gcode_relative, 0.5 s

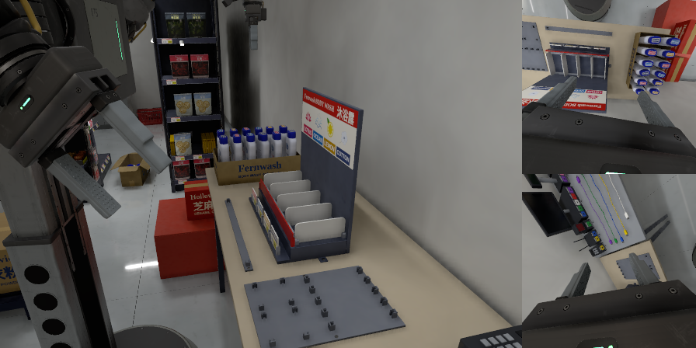R 312 -563 474, 63 -14 -77, -75 16 -64, 70. L 494 345 575, 0 0 -100, 1 100 0, 110. Base. Camera 416 -879 607, 7 92 -38, 100 -8 -1

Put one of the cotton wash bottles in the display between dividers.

T2 G91 G1 X-4.8 Y44.0 Z7.5 A2.5 B-3.0 C-8.3 S110.0
M100 (base) 0.3 0.0 0.0
